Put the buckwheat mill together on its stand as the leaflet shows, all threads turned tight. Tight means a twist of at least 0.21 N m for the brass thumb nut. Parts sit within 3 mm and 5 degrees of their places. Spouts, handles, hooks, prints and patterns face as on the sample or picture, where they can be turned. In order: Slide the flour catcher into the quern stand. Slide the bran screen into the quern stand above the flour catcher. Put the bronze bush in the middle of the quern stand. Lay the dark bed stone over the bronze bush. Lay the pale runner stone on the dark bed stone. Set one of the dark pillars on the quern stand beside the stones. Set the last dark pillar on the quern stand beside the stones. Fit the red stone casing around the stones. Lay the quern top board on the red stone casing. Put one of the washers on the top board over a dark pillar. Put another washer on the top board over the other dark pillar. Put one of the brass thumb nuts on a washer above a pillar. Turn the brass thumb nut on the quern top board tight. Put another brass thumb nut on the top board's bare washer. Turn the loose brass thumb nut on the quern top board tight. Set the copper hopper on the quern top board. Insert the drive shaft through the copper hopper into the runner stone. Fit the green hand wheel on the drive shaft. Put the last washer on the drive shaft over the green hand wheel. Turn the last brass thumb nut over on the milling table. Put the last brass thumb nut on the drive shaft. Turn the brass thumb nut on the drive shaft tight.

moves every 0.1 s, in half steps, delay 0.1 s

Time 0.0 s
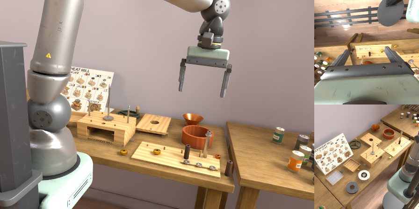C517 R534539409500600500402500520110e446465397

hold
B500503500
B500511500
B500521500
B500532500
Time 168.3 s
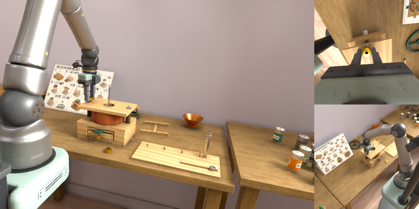C517 R425584508500600500555500584030e414471437

R503500499500608500500
R503500499501608498500e490500501
R503500499501590498500
R503500499500548500500
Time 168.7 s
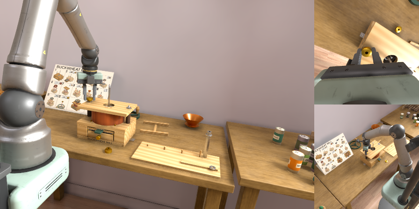C517 R425584508500600500598500518030e411471437

R503500499500514500500
hold
hold
R503500499500498500510
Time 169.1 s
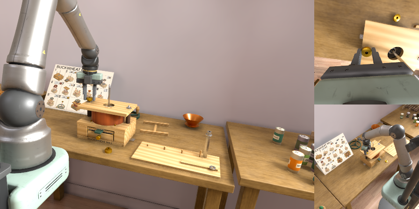C517 R425584508500600500600500505030e411471437

R503500499500498500508
R500500500
hold
R500500500500484500500
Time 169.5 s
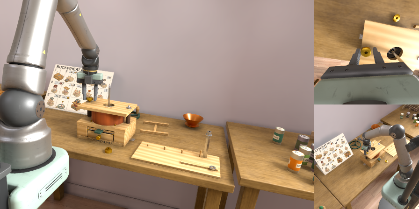C517 R425584508500600500600500505038e411471437

R500500500500444500500
R500500500500408500500
R500500500500396500500
R500500500500396500500
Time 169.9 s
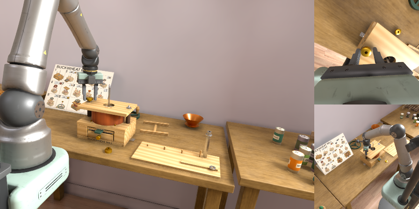C517 R426584508500600500580500560038e413471437

R500500500500396500500
R498500499500396500500
R498500499500396500500
R500500500500396500500
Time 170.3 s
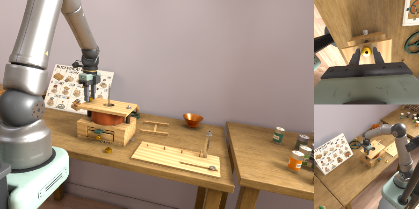C517 R425584508500600500513500599038e416471436

R500500500500396500500
R500500500500396500500
R500500500500396500500e523502498
R502500501500396500500
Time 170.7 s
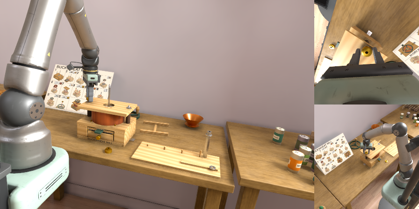C517 R425584508500600500438500578038e420471436

R500500500500398500500
R498500499500398500500
R500500500500396500500
R502500501500396500500
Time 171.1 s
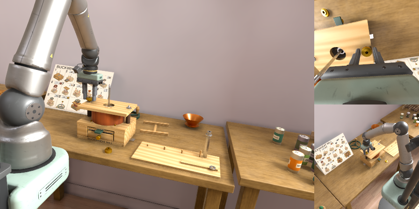C517 R425584508500600500401500510038e424472435

R500500500500396500500
R500500500500396500500
R500500500500396500500
R500500500500396500500e527504498
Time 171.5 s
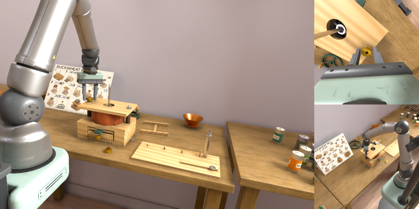C517 R425584508500600500423499436038e428473435

R500500500500396500500
R500500500500396500500
R500500500501396498500
R501500498500396500500
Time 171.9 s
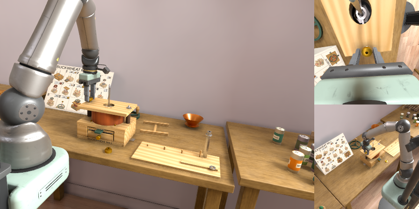C517 R425584508501600500493500400038e434474434

R500500500500396500500
R500500500500414500500
R500500500500454500500
hold
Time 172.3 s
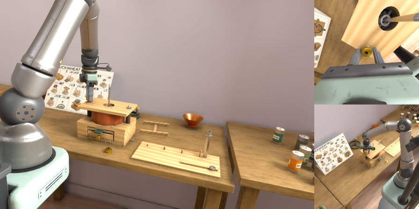C517 R425584508501600500550499414038e438475434

hold
R500500500500502500483
hold
R500500500500500500500
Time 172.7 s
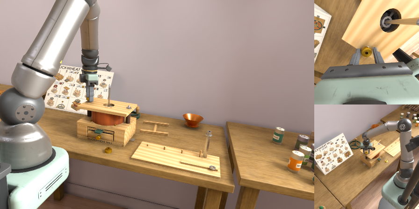C517 R425584508500600500550499414028e438475434

hold
R500500500500516500500
R500500500500558500500
R500500500500592500490
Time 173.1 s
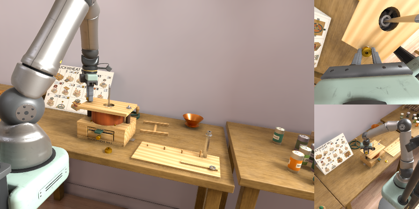C517 R425584508500600500532500405029e437475434

R500500500500602500500
R500500500500604500500e478494501
R500500500500604500500
R500500500500604500500
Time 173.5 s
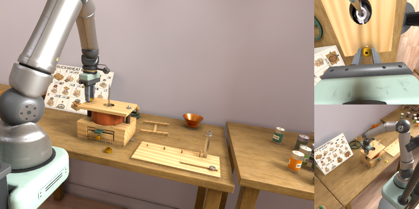C517 R425584508500600500456500410028e431473435

R500500500500606500500
R499500502500608500500
R500500500500608500490
R502500501500606500500
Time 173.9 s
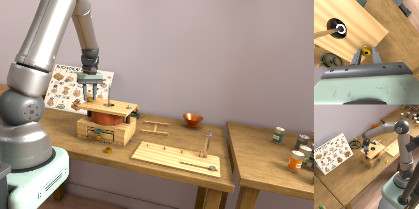C517 R425584508500600500405500469031e426472435

R502500501500606500500
R502500501499606502500
R500500500499606502500
R500500500500608500500
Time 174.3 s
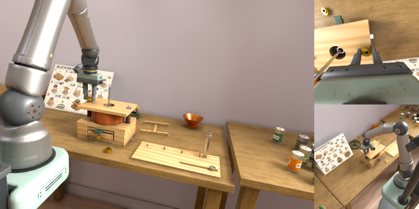C517 R425584508500600500411500546031e421472436

R500500500500606500500
R500500500502606501500
R500500500502606501500
R500500500500606500500e493500500
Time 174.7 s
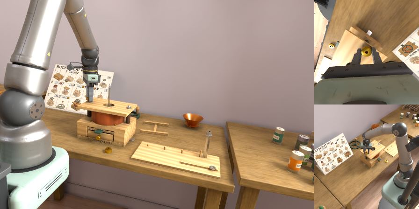C517 R425584508500600500472500596031e417471436

R500502500501606503500
R500502500502588501500
R499500502500548500500
hold
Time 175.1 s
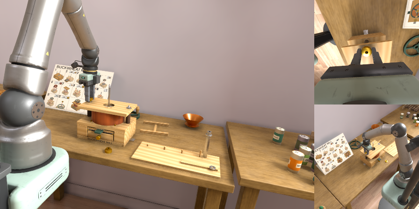C517 R425584508500600500531500595031e416471436

hold
R502500501502530501500
R502500501501556498500
R499500502501540498500
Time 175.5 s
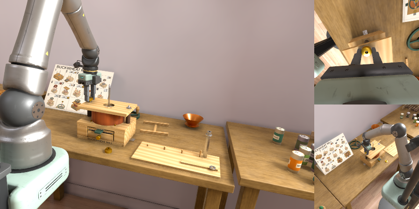C517 R426584508500600500551500586031e415471436

hold
R501500503502502501500
hold
hold
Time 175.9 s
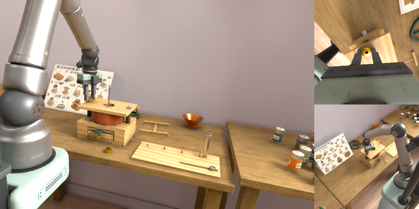C517 R425584508500600501557500582030e415471436

R500500500500528500500
R502500501500554500500
R499500502500538500500
R501500503501516498500
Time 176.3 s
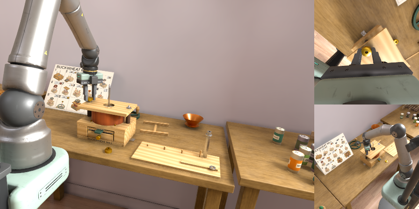C517 R425584508500600500575500566030e414471436

hold
hold
R502500501500530500500
R502500501500556500500
